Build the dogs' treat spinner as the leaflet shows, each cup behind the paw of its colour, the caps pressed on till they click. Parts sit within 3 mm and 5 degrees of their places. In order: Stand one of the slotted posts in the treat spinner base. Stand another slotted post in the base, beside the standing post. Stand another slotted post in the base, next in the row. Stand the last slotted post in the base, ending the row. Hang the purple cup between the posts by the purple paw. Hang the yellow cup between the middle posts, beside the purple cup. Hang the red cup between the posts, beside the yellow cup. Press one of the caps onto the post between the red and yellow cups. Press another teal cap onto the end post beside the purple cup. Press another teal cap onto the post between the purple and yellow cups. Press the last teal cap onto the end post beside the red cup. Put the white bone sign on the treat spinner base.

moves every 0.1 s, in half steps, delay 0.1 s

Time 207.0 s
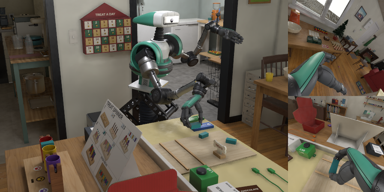C519 R556653599517591462408501462044t515518624i524577625m507577625r490543556l478542551e525652682 L655593813519538409404488475096t515512623i521394624m504394625r487393622l472396602e594642884

R431428438504502502500
R431428438504502502500m498483495
R429426437503504503500
R429428437503504503500
R434430438503502503500t504537489i498482496m500483495
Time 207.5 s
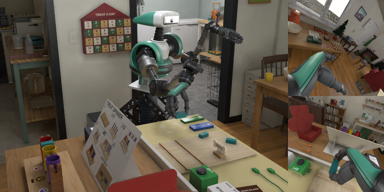C519 R537634585515593466407501464045t515517624i524576626m506576625r490543556l478542551e521636671 L655593813519538409404488475096t515512623i521394624m504394625r487393622l472396602e594642884

R439436442504502502500t505541486i498479495m500481494
R449442447t505545484i498477494m499479493
R459452453501502502500t505546482i498476493m499478492
R478472466
hold
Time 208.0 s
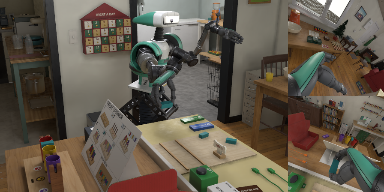C519 R522618574513594468406501465044t515517624i524576626m506576625r490543556l478542551e519616665 L655593813519538409404488475096t515512623i521394624m504394625r487393622l472396602e594642884

R503498485t504540487i498480495m499481494
R504500486t504534490i498483496m499484495
R504500486
B498498500
B495495501
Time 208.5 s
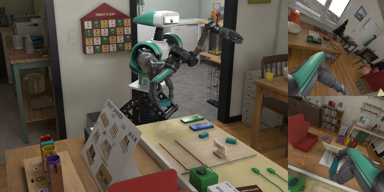C519 R520616573512594468406500465045t516517624i524576625m506576625r490543556l478542551e518613665 L655593813519538409404488475096t515512623i521394624m504394625r487393622l472396602e594642884

B491491502
B487487502
B483483502
B479480503
B476476504
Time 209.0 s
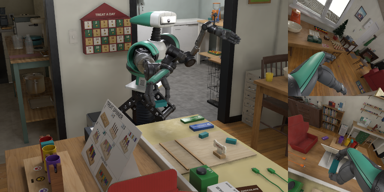C519 R515616570512594468406500465045t516517624i524577625m506576625r490543556l478542551e512613663 L648593811519538409404488474096t515512623i521394624m504394625r487393622l472396602e587642882

B473473504
B470470504
B467468504
Rt501534490 B465465505
B463463506
